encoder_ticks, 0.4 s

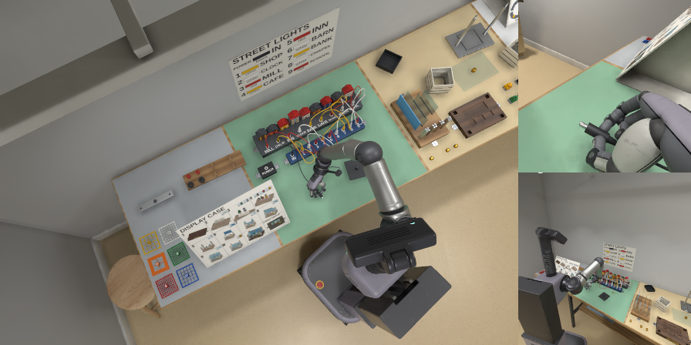R joints 115 21 9 93 24 -57 -98, 376 -101 30, -58 10 -81, 17 98 0, 1, tips 14 29 90, 16 46 91, 5 37 54, -9 35 49. Torso joints 759. Base. Camera 193 222 1687, 26 -11 -96, -66 -74 -9
3353,2282,2151,3103,2326,1395,937,1,14,29,90,16,46,91,5,37,54,-9,35,49,759,0,0,2048

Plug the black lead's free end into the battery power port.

3364,2282,2148,3109,2324,1390,942,0,16,38,86,18,37,86,5,37,53,-9,35,47,759,0,0,2048
